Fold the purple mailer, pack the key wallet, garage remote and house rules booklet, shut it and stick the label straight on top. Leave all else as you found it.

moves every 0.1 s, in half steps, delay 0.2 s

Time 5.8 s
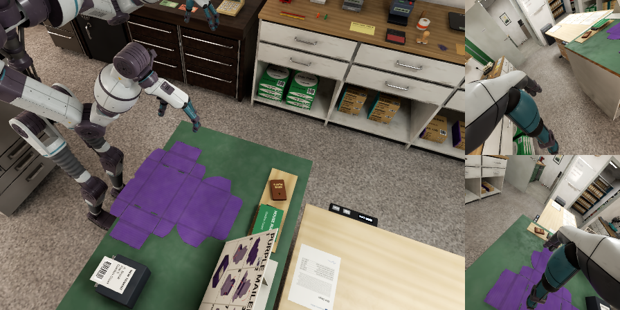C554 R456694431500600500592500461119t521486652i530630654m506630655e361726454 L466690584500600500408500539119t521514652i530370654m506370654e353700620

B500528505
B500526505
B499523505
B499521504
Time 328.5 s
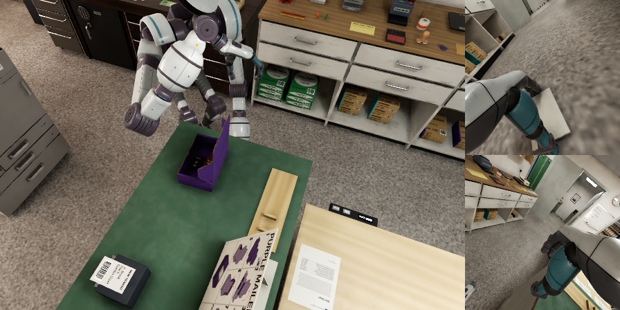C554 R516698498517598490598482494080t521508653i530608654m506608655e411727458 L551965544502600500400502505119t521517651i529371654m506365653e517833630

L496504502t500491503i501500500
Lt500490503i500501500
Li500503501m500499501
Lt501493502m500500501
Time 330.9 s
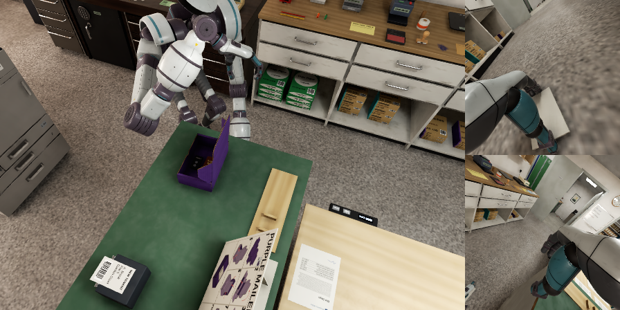C554 R515698498517598490598482494080t521508653i530608654m506608655e411727458 L552966543500600501400500504119t520513652i530373654m504371651e517833629

L497538510496502523500
L497540510492502525500
L497540510491502523500
L500504500502500501500
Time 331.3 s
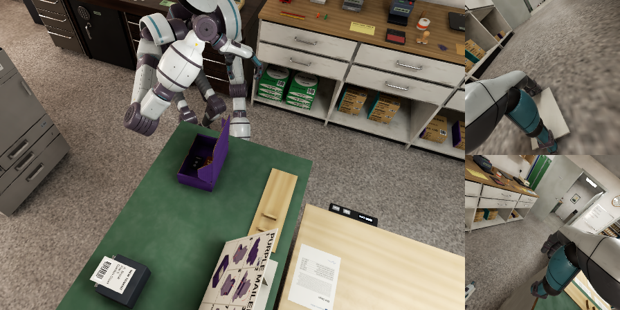C554 R515698498517598490598482494080t521508653i530608654m506608655e411727458 L552965543499600499400499504119t520512652i530373654m504371651e517833629

hold
hold
Lt502492502i500506501m500501500
hold
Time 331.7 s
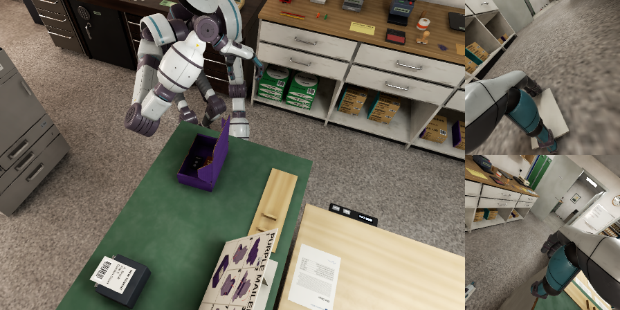C554 R516698497517598490598482494080t521508653i530608654m506608655e411727458 L552965543503600499400503503119t520512652i529373654m506372654e516834629

hold
L500504503t501493502i501505502
L500498503
L500492503
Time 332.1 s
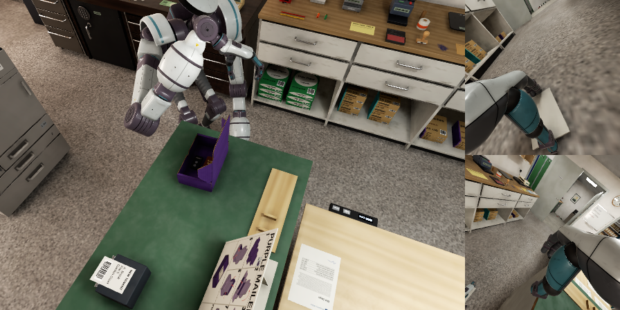C554 R516698498517598490598482494080t521508653i530608654m506608655e411727458 L552965543501600499400501504119t521512652i529373654m505371654e516833630

L500488503
L499484502t500495501i500506501
L500484500t500496501
L501482498t499496501i499502500m500502501
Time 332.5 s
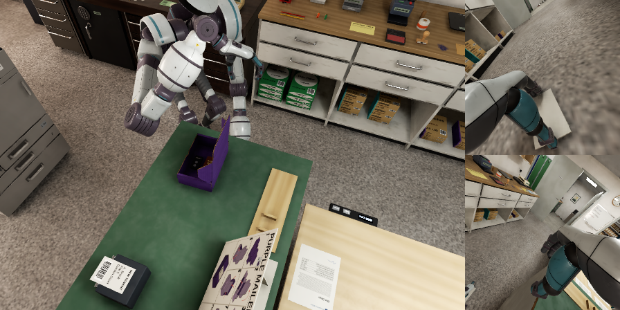C554 R516698498517598490598482494080t521508653i530608654m506608655e411727458 L552963543499600499400499503112t522506654i530377656m505372654e517833632

L502482501t500495501i500502500m500503501
L499488502t500503499i500498499m500503500
Lt500503498i500499498m500504499
Lm500504499
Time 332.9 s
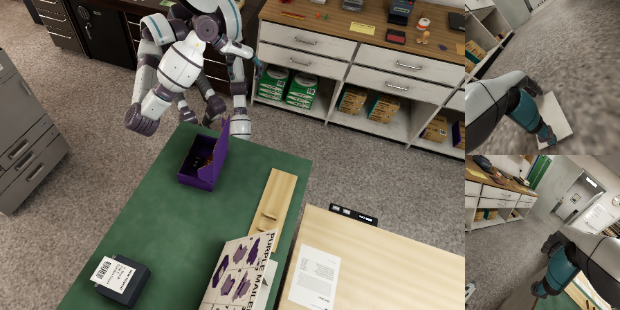C554 R516698498517598490598482494080t521508653i530608654m506608655e411727458 L552959543499600499400499504105t521502655i530380656m505374655e518833636

Lt500501500i500499500m500501500
Lt500500499i500499500m500502500
hold
Lt500500499
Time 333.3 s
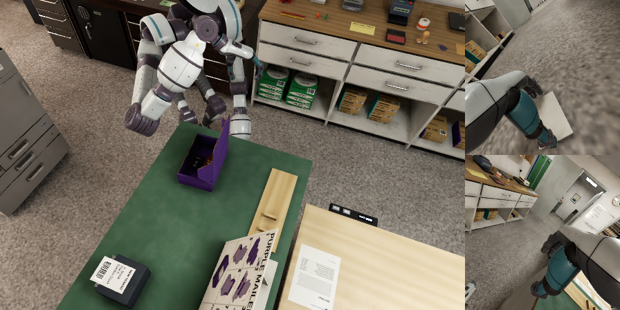C554 R516698498517598490598482494080t521508653i530608654m506608655e411727458 L552959543499600499400499504107t522505654i530379655m506378654e518833636

L500500500
R500500500 Li499499500m500506500
Lt500503500i497496500m500527493
Lt500506500i494495500m501556470
Lt500507500i493494499m502556449
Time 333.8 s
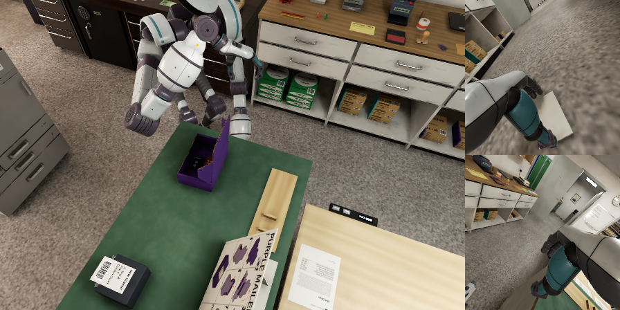C554 R516698498517598490598482494080t521508653i530608654m506608655e411727458 L552959543499600499400499504106t522505653i530379654m506379654e518833636

Lt500506499i495496498m503537448
hold
hold
Lm501501496
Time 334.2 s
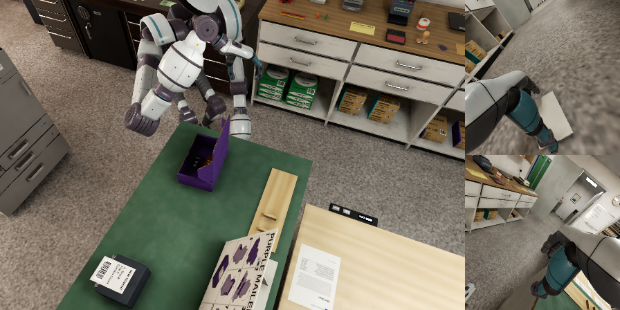C554 R516698498517598490598482494080t521508653i530608654m506608655e411727458 L552959543499600499400499504085t521513652i523373654m508442606e518833636

hold
Lt500499500i499501500
L500500503500508500500t500496501i499504500
L499500504500518500500t500493501i500507500
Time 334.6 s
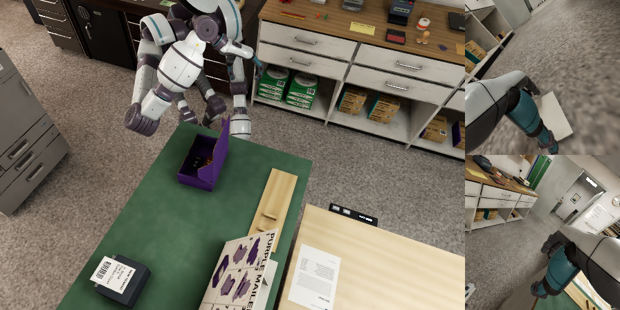C554 R516698498517598490598482494080t521508653i530608654m506608655e411727458 L552959543499600499400499504083t521514652i522376655m509446593e518833636

L499500507500526500500t500491501i500507499
L499500507500528500500t500489500i500505498
L499500507500528500500t500489500i500506499
L501500508500528500500t500489500i500507500
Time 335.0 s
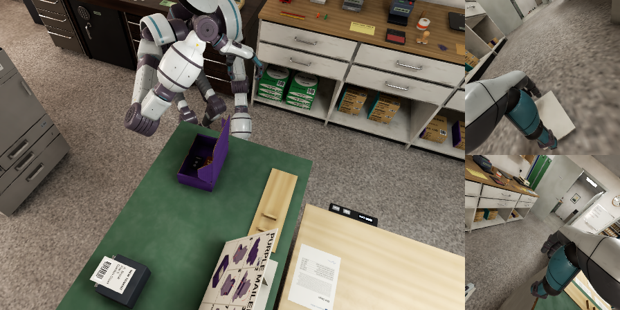C554 R516698498517598490598482494080t521508653i530608654m506608655e411727458 L552959544499600499401499517069t522505653i522386655m509446593e520833640

L499500507499528502500t500489500i500510496
L501500508499526502500t500490499i501511491
L498502509499526502500t501490492i502510486e532490522
L499500507500526500500t502488484i503509484e536488520
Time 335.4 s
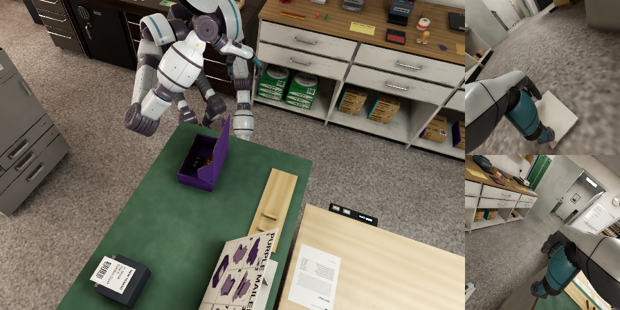C554 R516698498517598490598482494080t521508653i530608654m506608655e411727458 L552959546499600500407499537051t522492653i522397653m509446593e525831645

L500500506500528500500t502490482i502509489
L499500507499528502500t501494487i501509495
L501500508499528502500t500494494i501510499
L499500507499526502500t500492498i501511500
